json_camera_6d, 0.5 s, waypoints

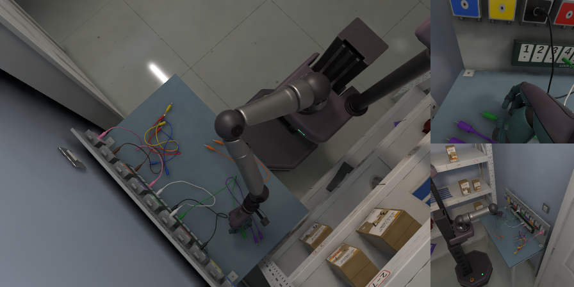R 114 369 1426, 21 60 77, -91 40 -6, 9, tips 18 30 107, 18 64 107, 6 43 74, -10 40 66, -21 39 60. Base. Camera 1497, 0 -15 -99
{"arm": {"position": [0.114, 0.369, 1.426], "rotation": [0.344, 0.697, -0.629, -0.915, 0.400, -0.058], "gripper": 0.009, "thumb": [0.018, 0.030, 0.107], "index": [0.018, 0.064, 0.107], "middle": [0.006, 0.043, 0.074], "ring": [-0.010, 0.040, 0.066], "little": [-0.021, 0.039, 0.060]}, "base": [0.000, 0.000, 0.000]}

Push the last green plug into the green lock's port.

{"arm": {"position": [0.124, 0.392, 1.455], "rotation": [0.340, 0.699, -0.629, -0.918, 0.392, -0.062], "gripper": 0.009, "thumb": [0.018, 0.029, 0.107], "index": [0.017, 0.064, 0.107], "middle": [0.006, 0.043, 0.074], "ring": [-0.010, 0.040, 0.065], "little": [-0.021, 0.039, 0.059]}, "base": [0.000, 0.000, 0.000]}
